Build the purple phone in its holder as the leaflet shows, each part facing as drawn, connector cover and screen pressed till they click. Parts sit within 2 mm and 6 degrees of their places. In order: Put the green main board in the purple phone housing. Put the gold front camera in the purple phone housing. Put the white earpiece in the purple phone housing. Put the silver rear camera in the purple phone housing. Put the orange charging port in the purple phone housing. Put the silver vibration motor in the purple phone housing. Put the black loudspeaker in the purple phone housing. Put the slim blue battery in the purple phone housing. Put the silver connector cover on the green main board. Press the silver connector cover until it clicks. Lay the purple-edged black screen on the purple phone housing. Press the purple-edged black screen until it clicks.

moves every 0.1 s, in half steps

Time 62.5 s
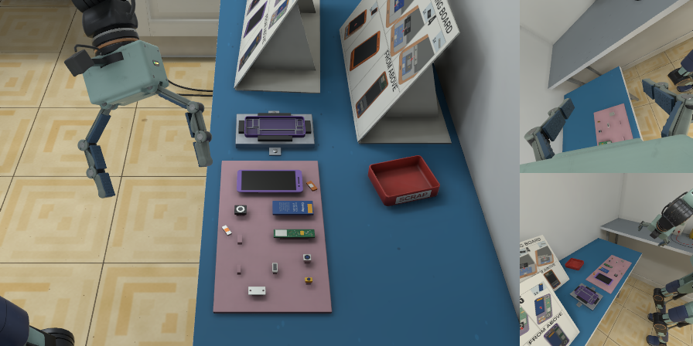C545 R468656402528565430408539499138e400551409

hold
R502500500500498500500
R512504500498494502500
R529510500495484505500
R549520500490474508500e532512503
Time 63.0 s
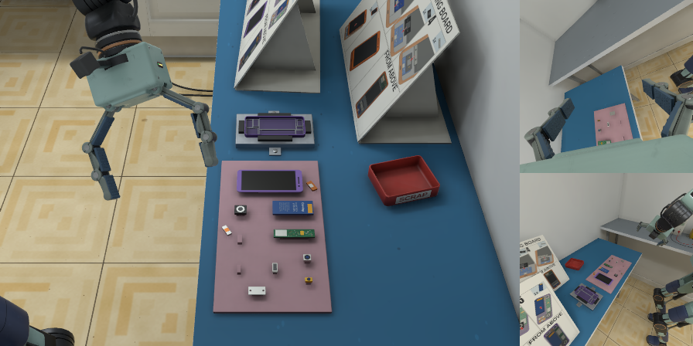C545 R471657402531564430408537493138e402552410

R565528503487464512500e545516501
R580538510487456516500e551520498
R586550518486446518500e558524494
R588562527485438521500e566528485
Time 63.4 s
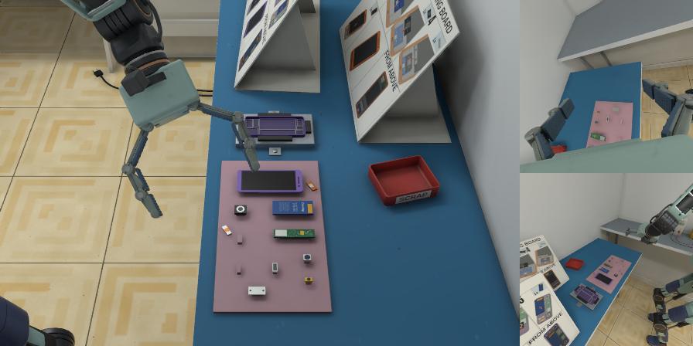C545 R487665404546561436412525460138e414557410

R586572536487434524500e570532476
R580578545491432525500e572536466
R571580554493430525500e569538455
R559576559497430522500e564538446
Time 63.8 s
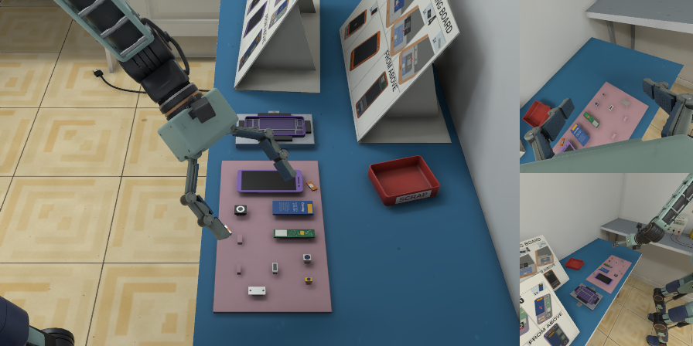C545 R505681414561566457439504421138e430565403

R548568563500432518500e558538438
R538556561501440513500e550536439
R529542557504446509500e539536439
R520528551505454505500e530530443
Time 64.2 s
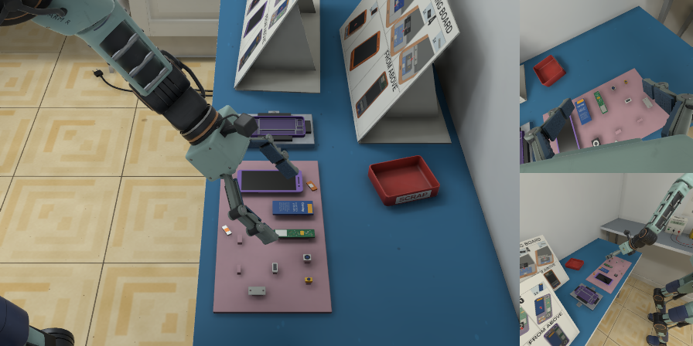C545 R513693425566573482475498403138e441573391

R514518540504464503500e522524452
R510510529504474501500e514518464
R507504518504484499500e507510477
hold
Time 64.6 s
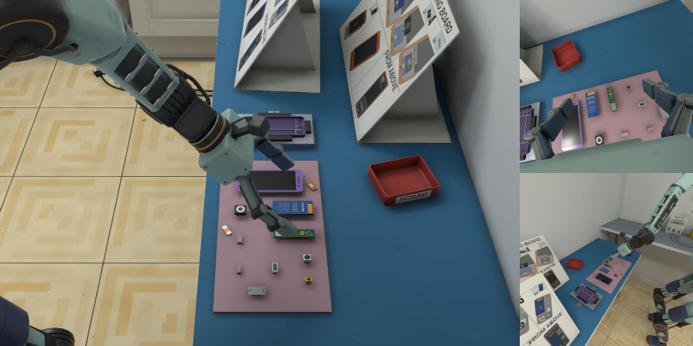C545 R516696433567574500500500400138e445577383

hold
R500502500
hold
R502502498500500500460
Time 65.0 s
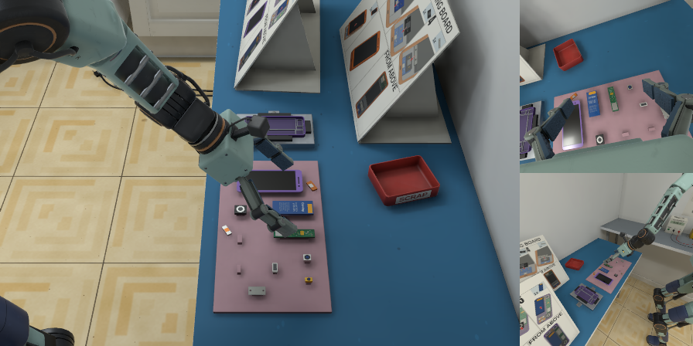C545 R516696433567574501500501400138e445577383

R505512497500500500460
R505526495500500500460
R505534495500500500460
R505538497500500500460
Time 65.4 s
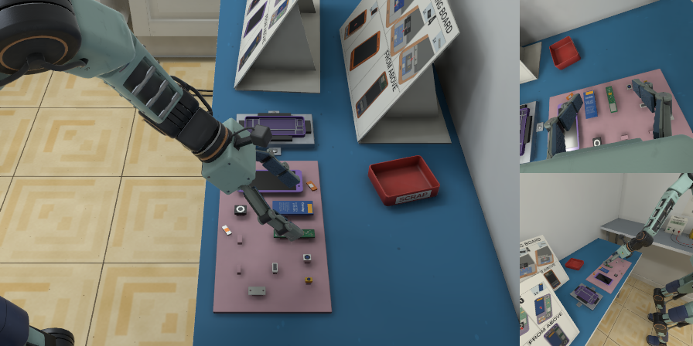C545 R517701432567574500500501400101e448581383

R504536499500500500460
R502532498498500500460
R500528498498500500460
R500524500500500500470
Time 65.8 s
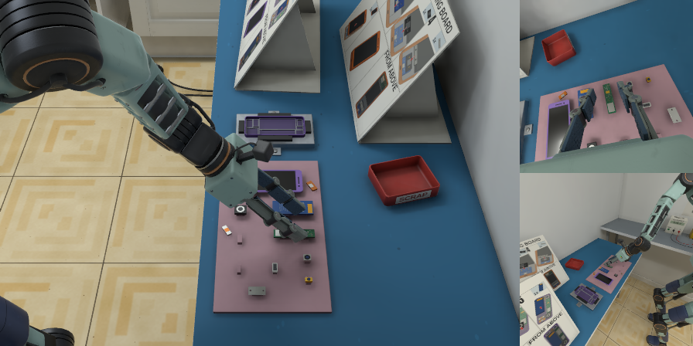C545 R518708432567574500500500400043e452587384

R498520500
R500516500
R500512500
R500508500
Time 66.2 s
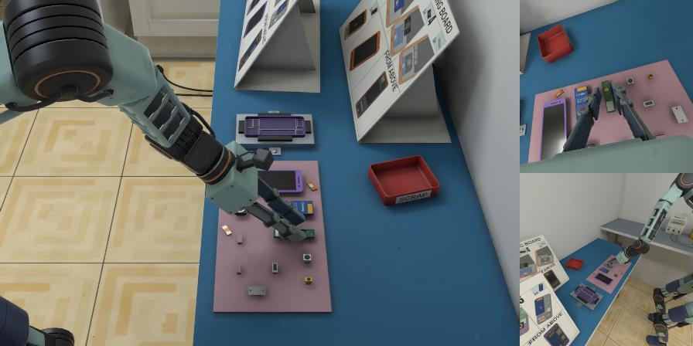C545 R518712432567574500500500400027e454590384

R500504500
hold
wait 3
R500498500
hold
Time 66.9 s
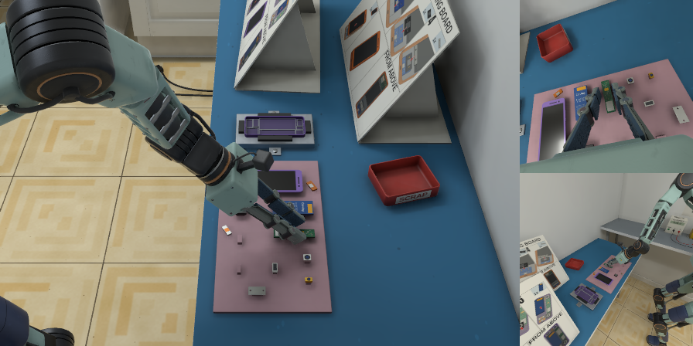C545 R518712432567574500500500400027e454590384

hold
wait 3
R500500500500500500488
hold
hold
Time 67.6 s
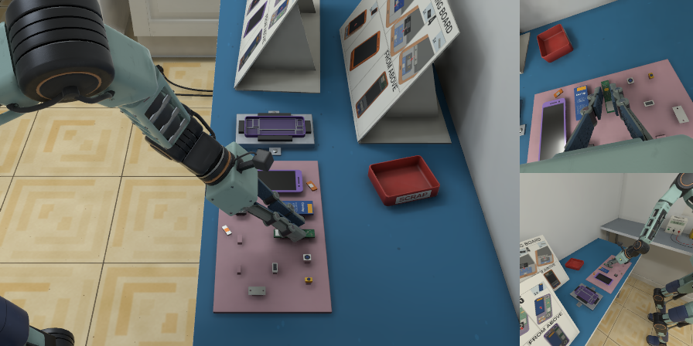C545 R518712432567574500500500400018e454590384

hold
hold
R500500500500500500497
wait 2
R500486502e495492495
R500470510e488482500
R497460532
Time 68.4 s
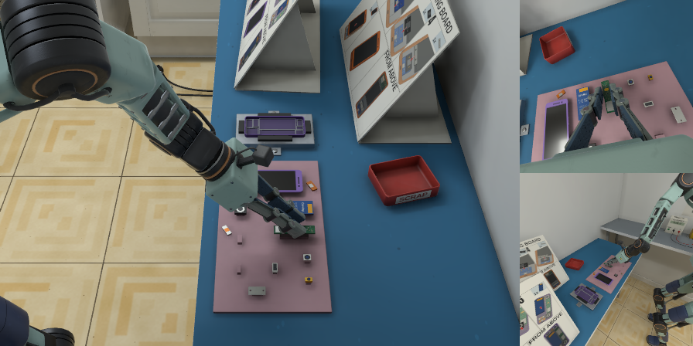C545 R518709433567574500500500400017e452588383

R494458560
R493464580
R493474593
R491484600e504514560
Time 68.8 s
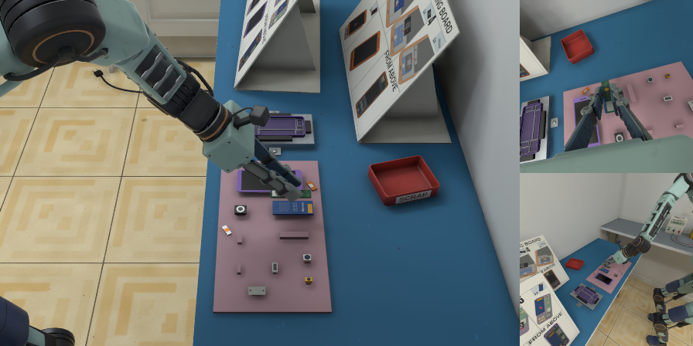C545 R516701449567574500500500400017e450585394

R489490600e508522559
R492494598e507528563
R491498600e503530564
R490504598e503536566
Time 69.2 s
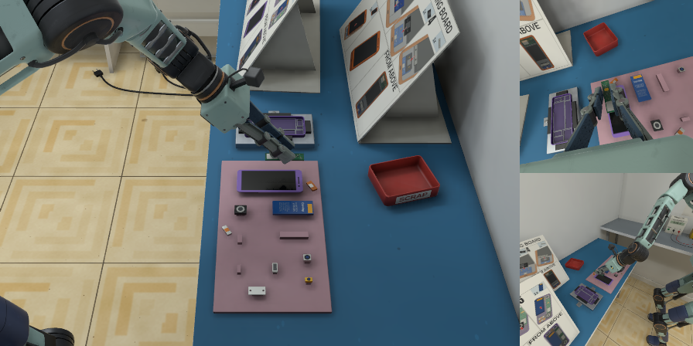C545 R514700471567574500500500400017e451591408

R490506598e500540567
R491510592e497540565
R493516584500498498500e496544560
R494522566
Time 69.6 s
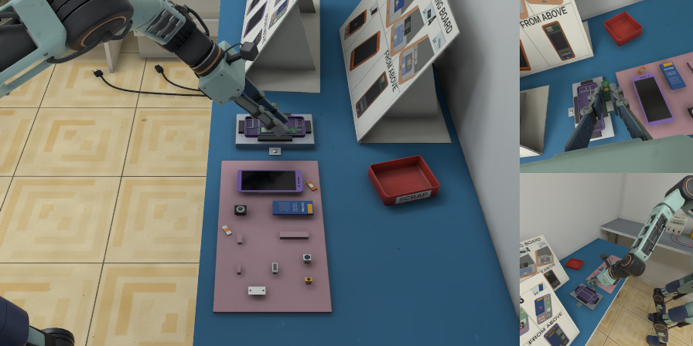C545 R512702491567574500500500400017e451600422

R496528548
R497524526
R498520510
R500510502
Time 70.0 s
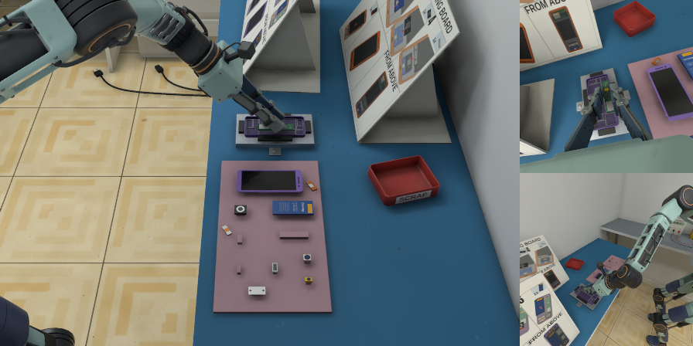C545 R512707498567574500500500400017e450606428

hold
hold
hold
R504504501
R505506503
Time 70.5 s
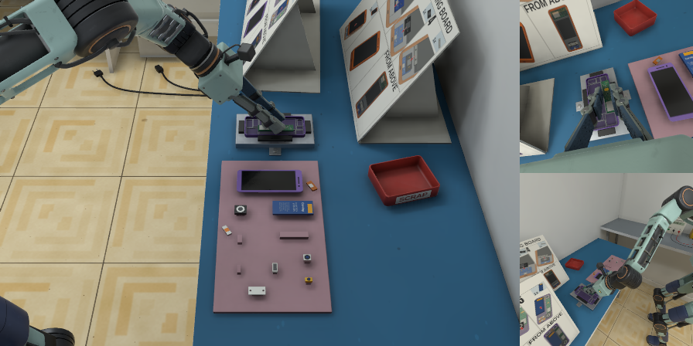C545 R512708498567574500500500400017e450607428

R504508503500500498500
R502506502
hold
R502500500
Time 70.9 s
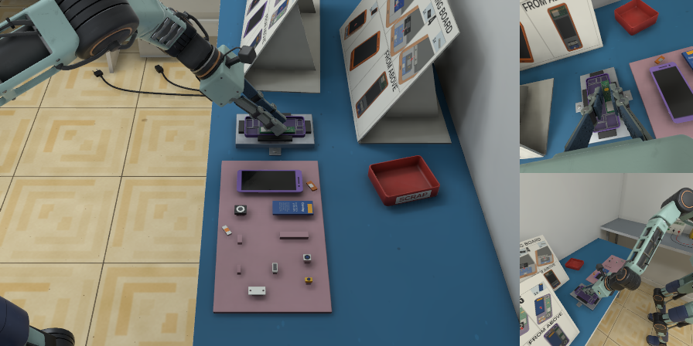C545 R513709499568573500500501400017e450608429

hold
hold
hold
R500500500500500500506
hold
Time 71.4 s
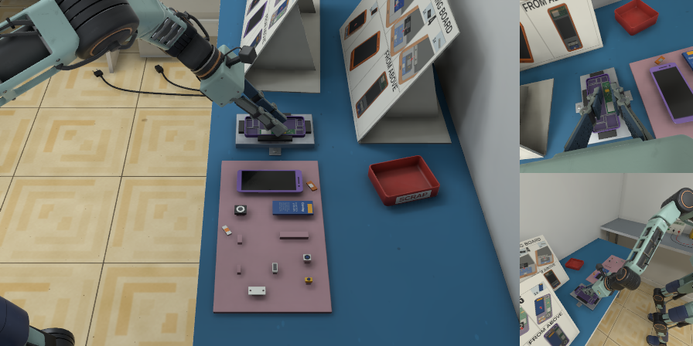C545 R513709499568573500500501400024e450608429

hold
hold
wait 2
R500486492500500500493
R503472478
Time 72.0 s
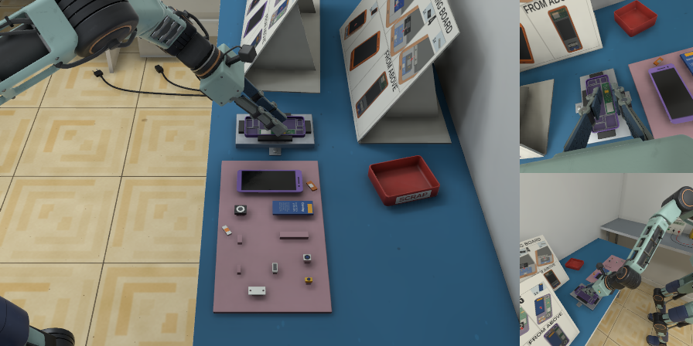C545 R513708498568573500500501400023e450607428

R507468446e507460455
R511474418e511454435
R513482400e509452426
R512488392e503454425
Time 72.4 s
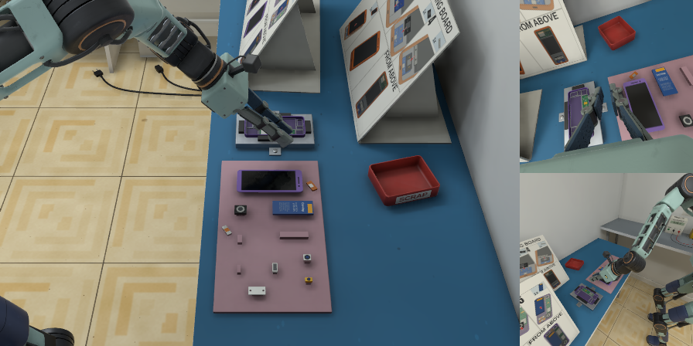C545 R515702479568573501500501400017e452597416

R513494390e501458427
R513496390e499462428
R513500390e496468430
R513502390e492472431
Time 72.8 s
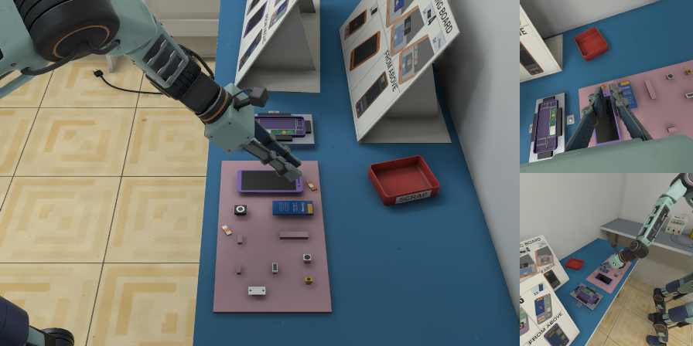C545 R518702455568573501500501400017e452588400

R513502388e490476430
R513502390e490478430
R513506390
R513508390
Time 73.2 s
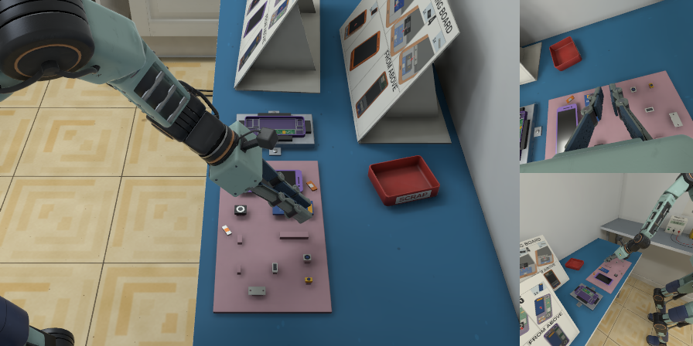C545 R520703431568573500500500400017e450583384

R512512394
R513514400500502498500
R509518416e496510440
R508522434500500500500e500516449
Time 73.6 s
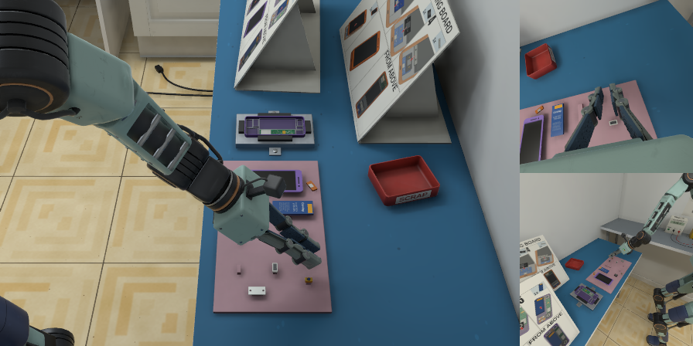C545 R523706411569573500500500400017e448584371

R504522462
R501520484
R501512496
R500504498
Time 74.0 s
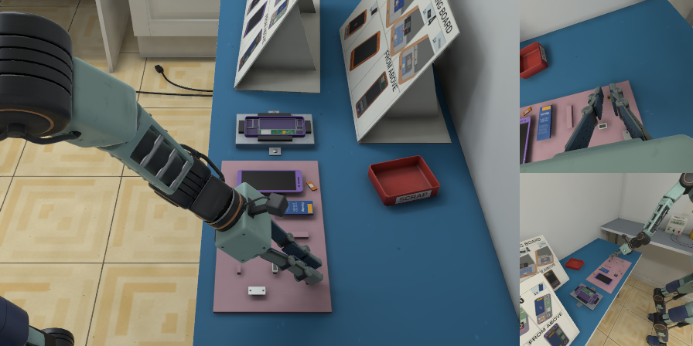C545 R523710407568573500500500400016e449587366

hold
hold
R498506500
R496510499
R498512500
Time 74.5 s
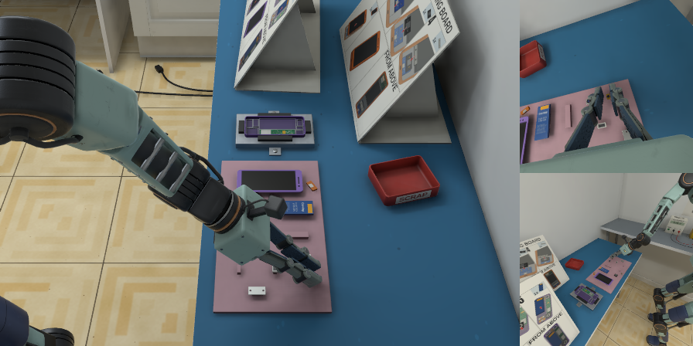C545 R523711407568573500500500400017e449587366

R500508500
R500504500
R498504500
hold
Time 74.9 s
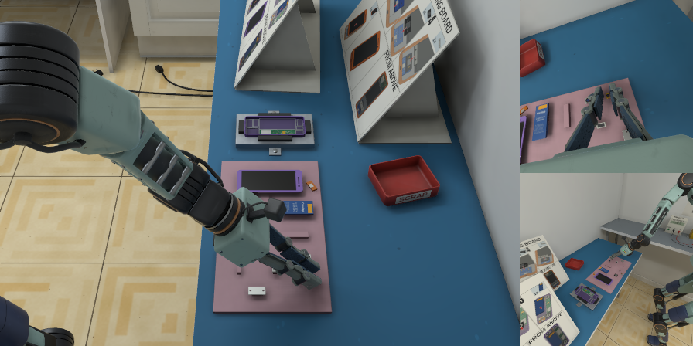C545 R523712407568573500500500400017e450589366

hold
hold
R502500500
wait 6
R500500500500500500491
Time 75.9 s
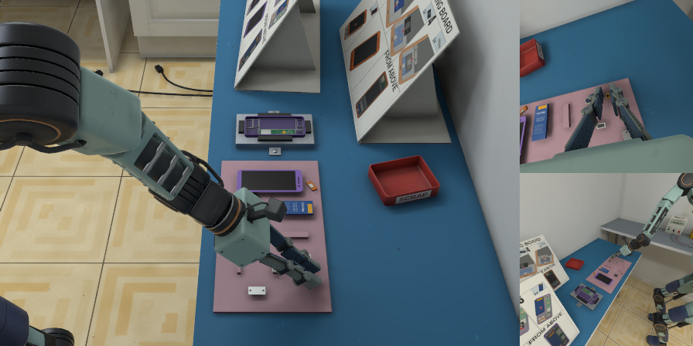C545 R523712407568573500500500400017e450589366

hold
hold
hold
hold
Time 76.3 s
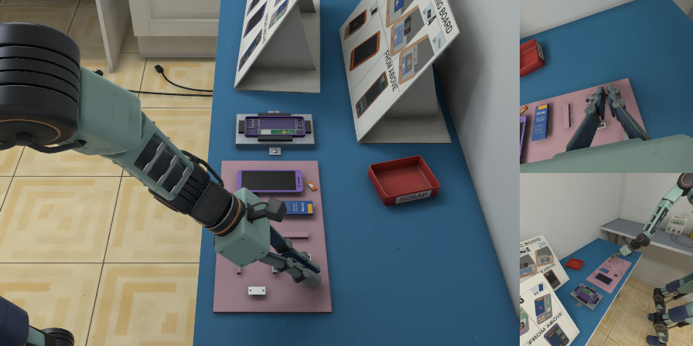C545 R523712407568573500500500400007e450589366

R500500500500500500497
hold
hold
R501484504
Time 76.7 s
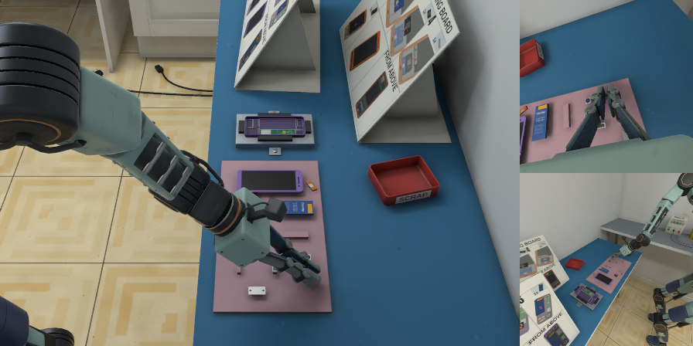C545 R523712407568573500500500400007e450589366

R501468513
R502460541
R500462569
R502470590
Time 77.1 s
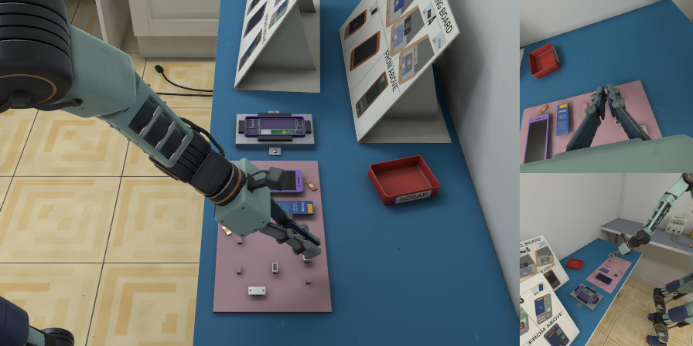C545 R523704418568573500500500400007e448583373

R504480601e509500565
R503488605e513512566
R503492605e513516566
R503496605e513520566
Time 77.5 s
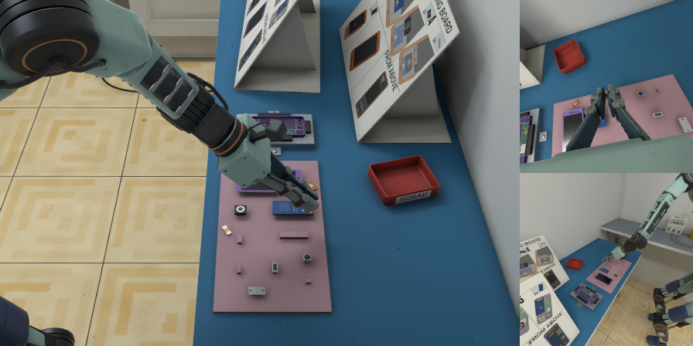C545 R524701441568573500500500400007e450584387

R500498606e513526566
R501500604e511528566
R501502604e510534568
R503504605e508538567
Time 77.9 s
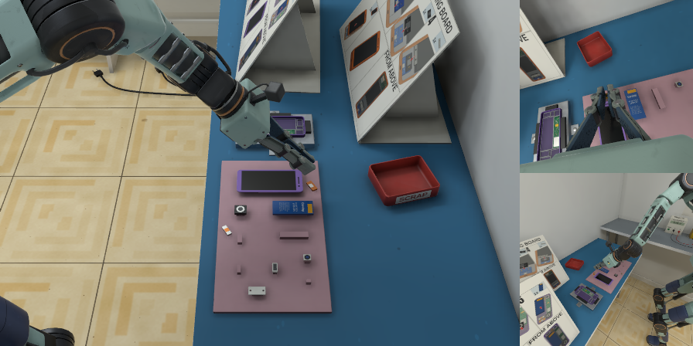C545 R524701464568573500500500400007e452591402

R503506605e506542569
R501508604e502544570
R501510602e500550569
R502512600e496554569
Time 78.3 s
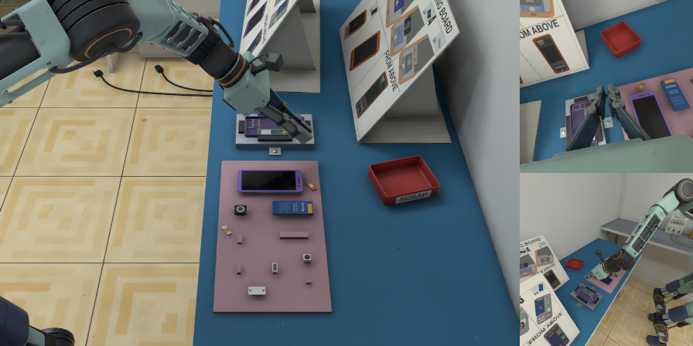C545 R524703487568573500499500400007e453601418

R501516592e492554566
R501520574e493550556
R501524555
R502524531
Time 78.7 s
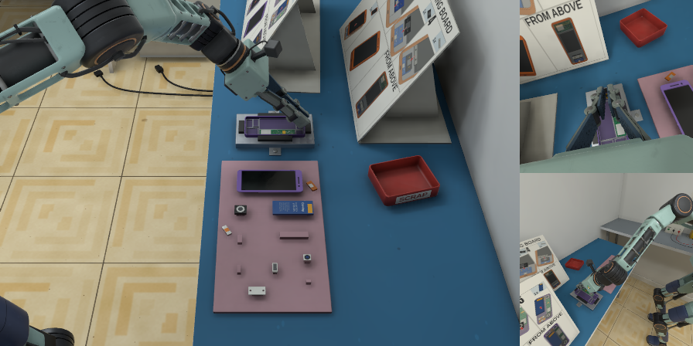C545 R524708501568573500499501400007e451612430

R501522513
R502512502
hold
hold
hold
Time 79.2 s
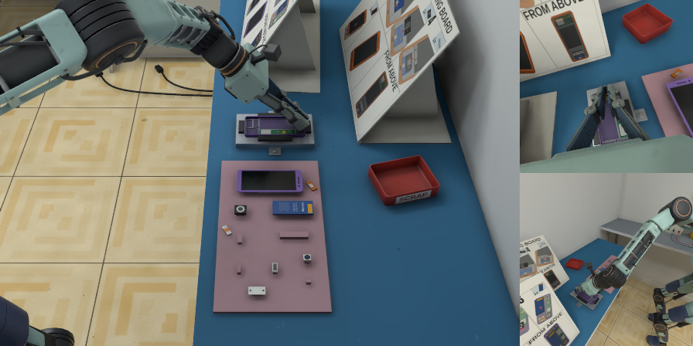C545 R524710502568573501500501400007e451615432

R502500500500502500500
R502500500500502502500
hold
hold
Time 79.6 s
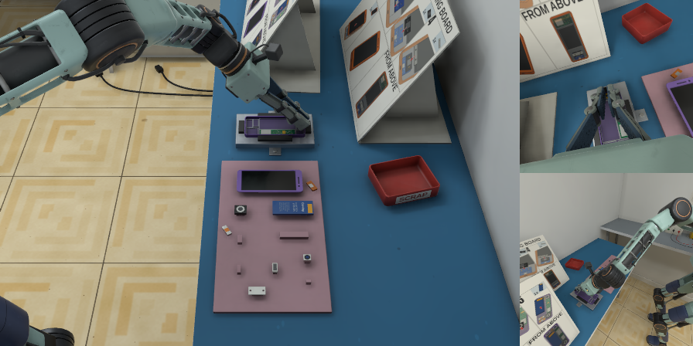C545 R525710502568574500499501400007e451615432

hold
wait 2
R500500500500500500507
hold
hold
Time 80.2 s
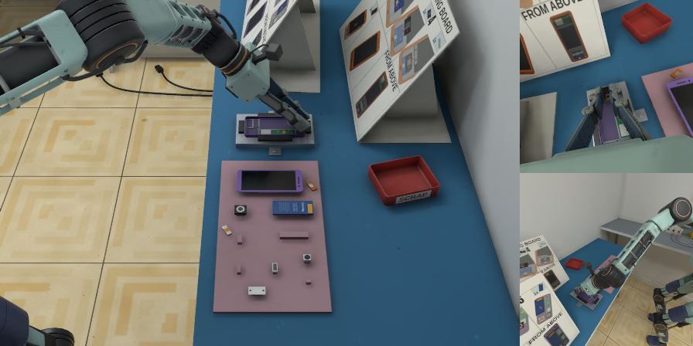C545 R525710502568574500499501400014e451615432

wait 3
R500498500
R500494500
R500492500
R500492500
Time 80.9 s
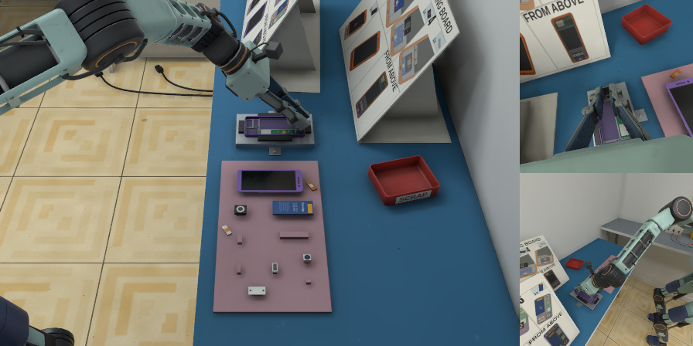C545 R525709502568574500499501400014e451614432

hold
hold
hold
R500486492500500500513
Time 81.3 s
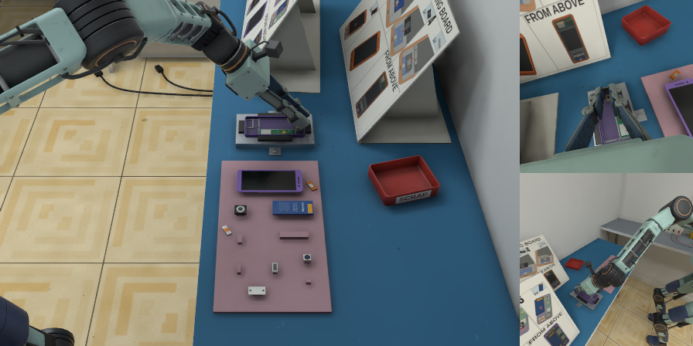C545 R525709502568574500499501400014e451614432

R496472479
R492468449e507452457
R486474421e511442437
R485482403e506438430
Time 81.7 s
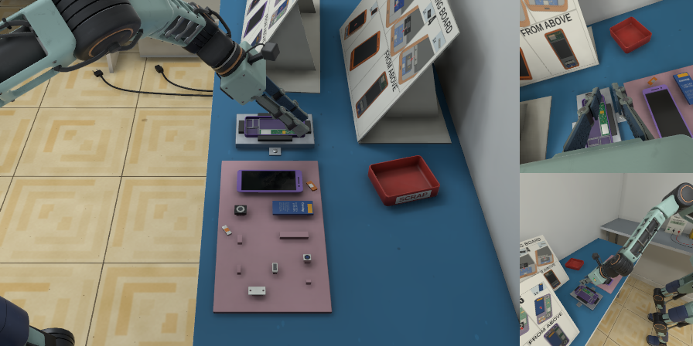C545 R522702489568573500499501400027e452604423

R483488394e503440429
R482494392e498446430
R482496390e494450429
R482500392e492456433
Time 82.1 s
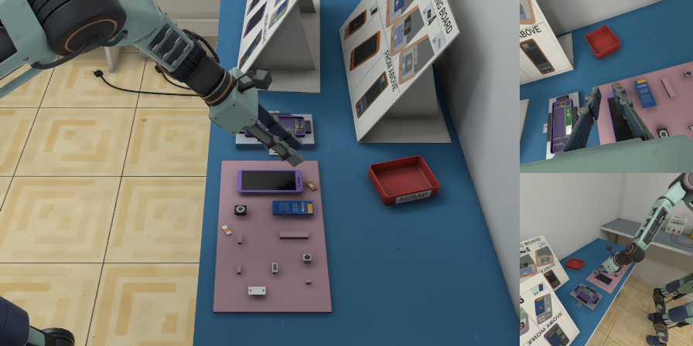C545 R518701466568573500500501400027e452592407

R482502392e489458434
R482504392e489464434
R482506392e487470434
R482508392e487474434
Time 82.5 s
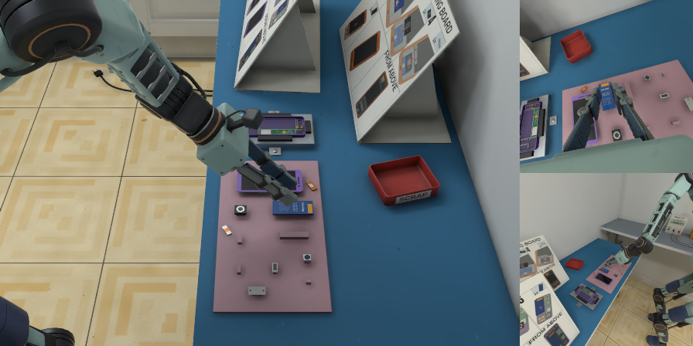C545 R514702442568573500499501400027e449584392

R481508396
R482510398
R483516403500500502500
R487520418
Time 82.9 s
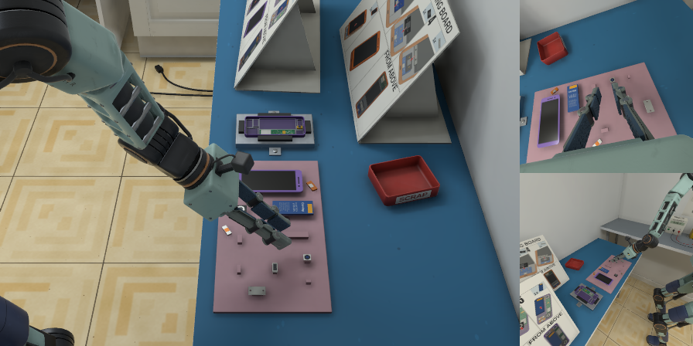C545 R510705420567574500500501400027e446580379

R488522438
R493522464
R497520483e510520480
R499514494e508516489
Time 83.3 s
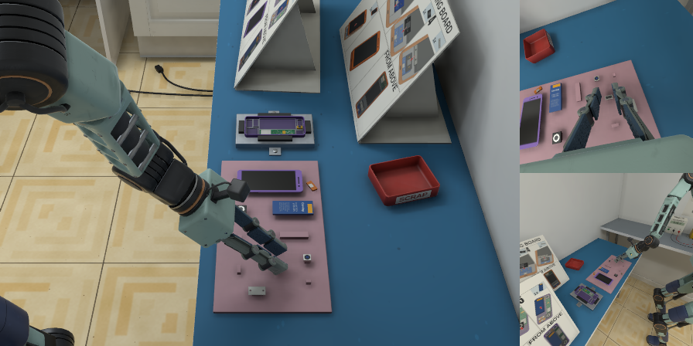C545 R509710413567574500500500400027e447583372

hold
hold
hold
R500504500
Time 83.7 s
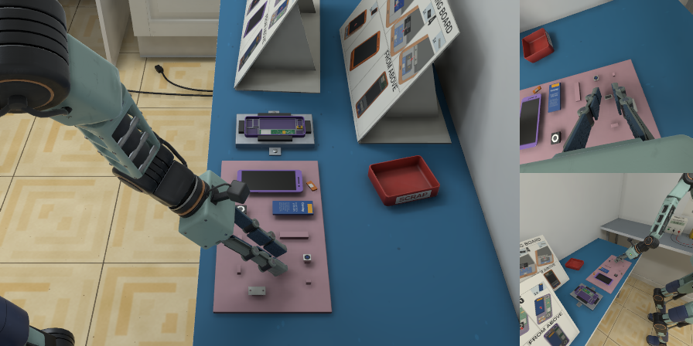C545 R509710413567574500499500400027e448583371

R500510500
R500512500
R500508500
R500504500
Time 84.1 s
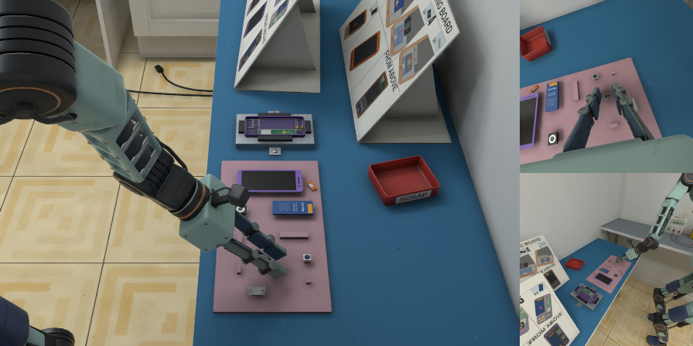C545 R509712413567574500499500400027e449585371

R500502500
R500502500
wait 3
R500500500500500500488
hold
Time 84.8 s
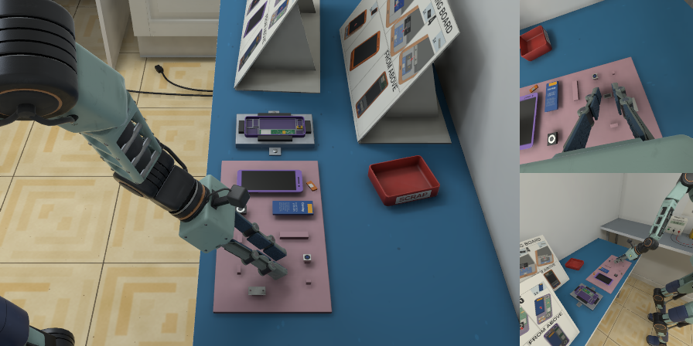C545 R509712413567574500499500400026e449585371

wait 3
R500500500500500500497
hold
hold
R501484504
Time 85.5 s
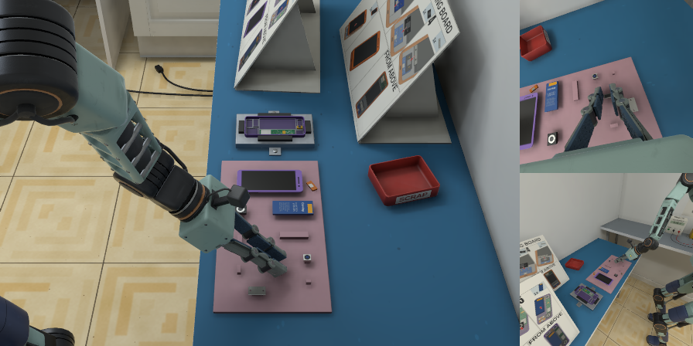C545 R509712413567574500499500400017e449585371

R503468513
R506460540
R512462568
R517470587
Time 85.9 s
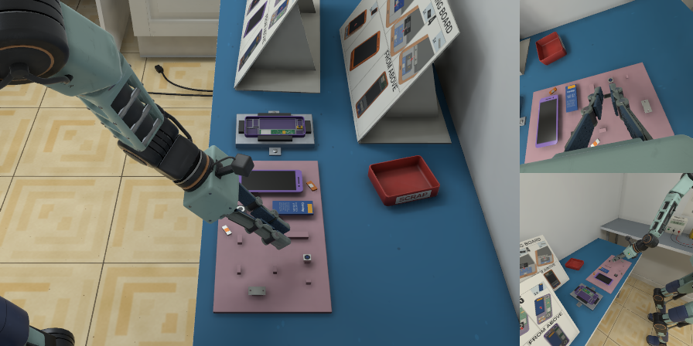C545 R511704424567574500500500400017e446580378

R517480595
R516488601e514514562
R515492603e516522559
R517494604e516528561
